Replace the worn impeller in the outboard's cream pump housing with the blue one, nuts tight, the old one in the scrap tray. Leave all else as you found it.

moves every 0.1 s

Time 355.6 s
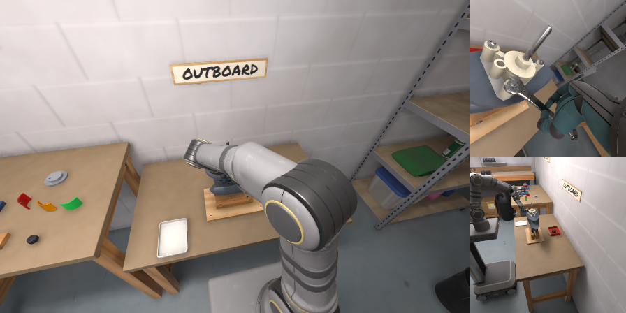C544 R499631355500600500585500553002t515529590i515549593m506538552e524552283 E488544

R493501495499512500500t502507497i502490494
R493501495500511500500
R493501495500511500500
R493501495500511500500
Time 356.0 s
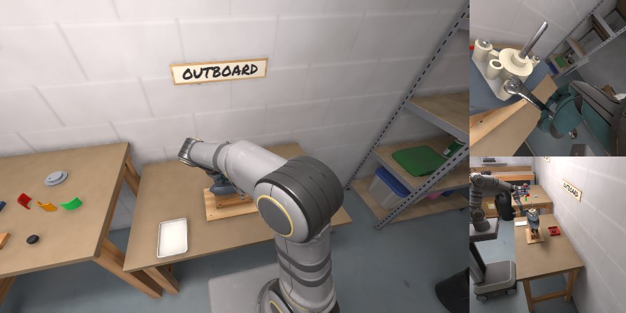C544 R497631354500600500591500541002t515529590i515550593m506538552e522553285 E488544

R492501495499512500500t502508497i502488493
R492501495499512500500i502488492
R491501496499511500500
R491501496500511500500
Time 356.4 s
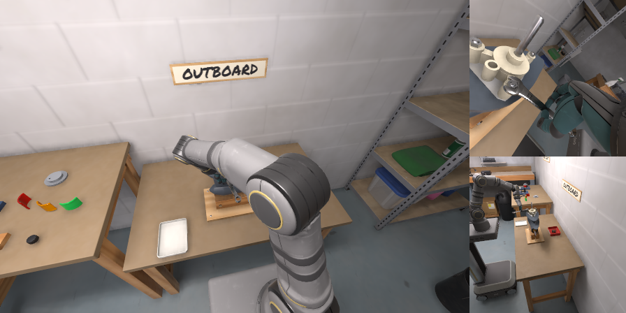C544 R495631353500600500596500528002t515530590i516550593m506538552e519555288 E488544

R491501496500511500500i502487492
R491501496500511500500t502508496i502486491
R491501497499511500500
R491501497499511500500t503508496
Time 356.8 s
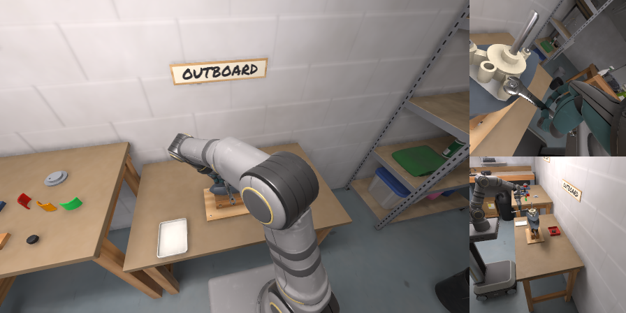C544 R493631352500600500599500515002t515530590i516551593m506538552e517556291 E488544

R490501497499511500500i502485490
R491501498500509500500
Rt502509496i502484490
hold
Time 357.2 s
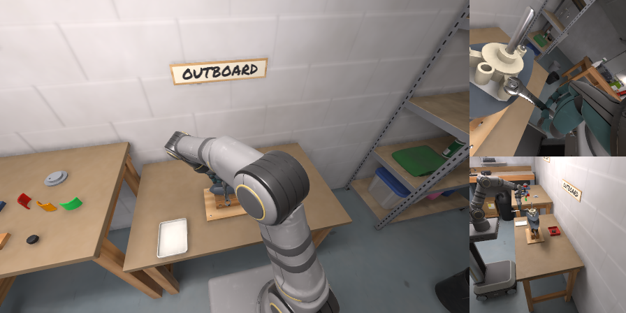C544 R491631352500600501600500506002t514530590i515551593m506538552e515558293 E488544

Ri503484489
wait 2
R495501499499503501500t503506498i502487492m500499501
R493501498499506501500t502503499i501490494m500499502
R490501499499509501500t501501500i500492496m500499503
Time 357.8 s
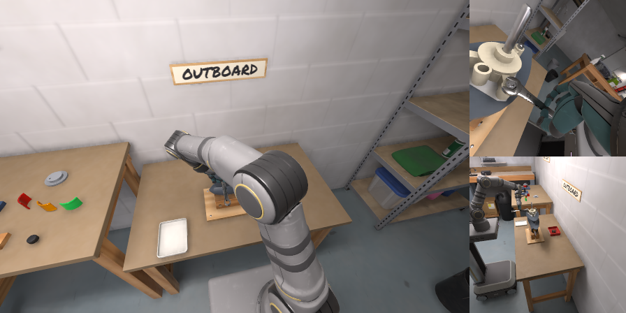C544 R490631351500600501600500501001t515530591i517551593m506537554e514558294 E488544

R500500501500498500500t500501499m500499503
Rm500500503
R503500499500494500500m500500503
hold
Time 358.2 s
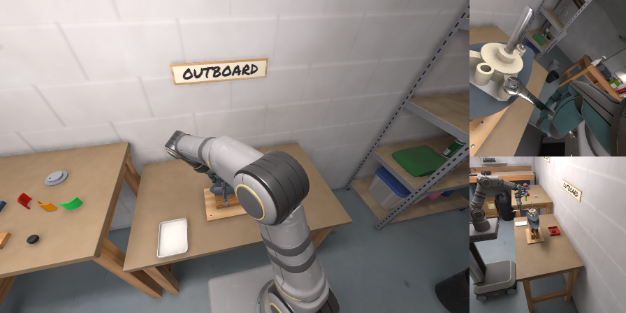C544 R491631351500600501600500504002t516529590i515550593m506537557e515558293 E488544

hold
hold
R502500500499495500500
R504500500499491500500
R505500501499488500500
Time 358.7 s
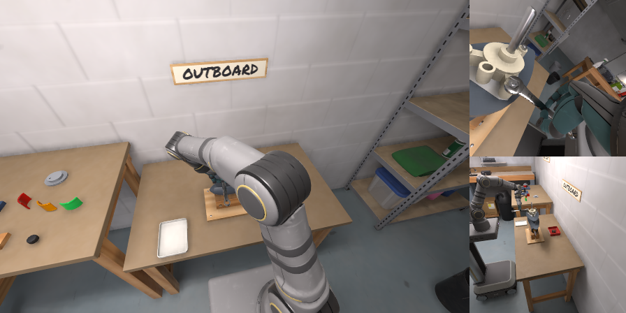C544 R491631351500600500600500509002t516529590i515550593m506537558e516557292 E488544

R506500501499488500500
R504499501499491500500
Rm500500499
Rt499503499
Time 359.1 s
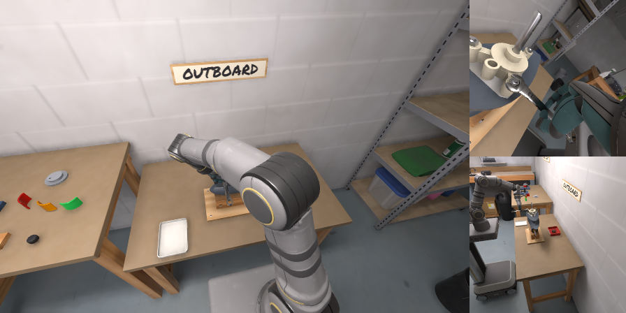C544 R493631352500600499598500520002t516528591i515549593m506537558e517556290 E488544

Rt499504499i502492495
Rt499505499m500500498
Rt499505498i501491494m500500498
Rm500500498
Rm500500498
R502500499t500505499i502492495m500500498
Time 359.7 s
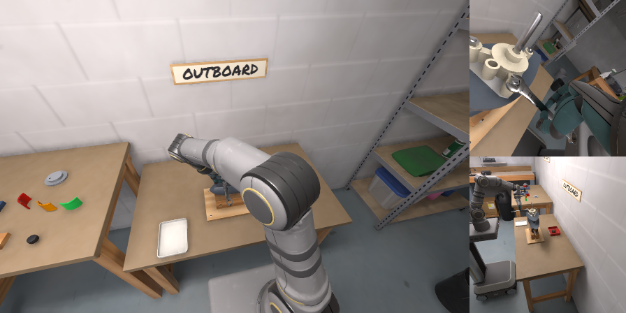C544 R493631352500600499598500520003t515528591i515549593m506537555e517556290 E488544

R502500498
R503499497m500501499
R504499495m500501499
R505498493
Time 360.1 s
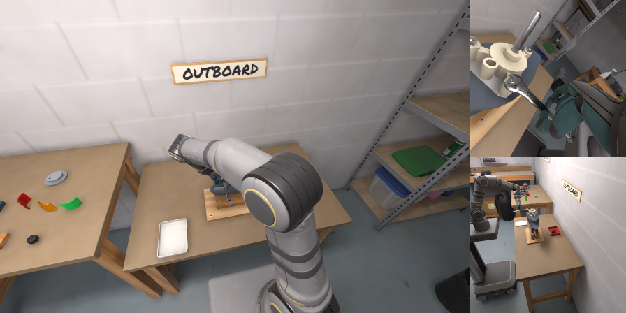C544 R493631351499600499598501520003t516527591i516549593m506538553e518556289 E488544

R506498491
R507498490
R507497491
R505498493
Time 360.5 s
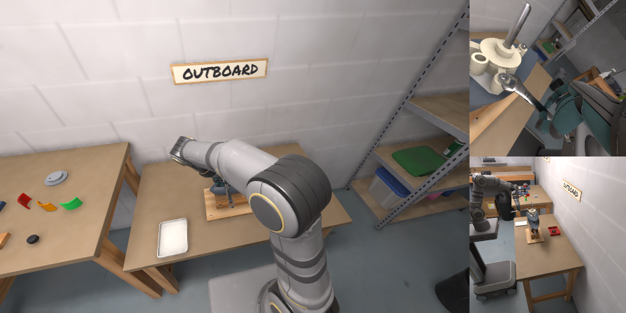C544 R495631348500600499598500520004t515526592i516548592m506538553e519554287 E488544

R504498495
hold
hold
Ri500495497
